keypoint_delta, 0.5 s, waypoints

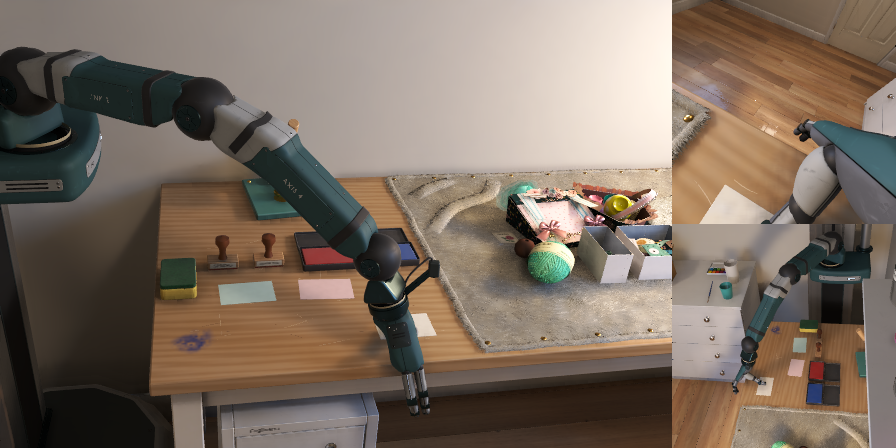R 179 816 977, 25 82 51, 15 49 -86, 96, tips 15 -36 106, 21 130 107, 4 130 108. Camera 1543, 3 49 87, 100 -5 0

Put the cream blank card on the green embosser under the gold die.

R500508500500500500500500500t500500500m500499501
